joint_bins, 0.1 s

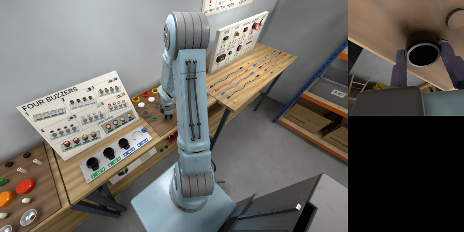R joints 34 30 9 130 -20 24 -74, 404 -168 845, 0 0 -100, 82 -57 0, 45. Torso joints 484. Base. Camera -1 135 1466, 49 -41 -77, -65 -76 0

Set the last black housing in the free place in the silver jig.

123 125 125 128 133 131 140 141 128 128 128 128
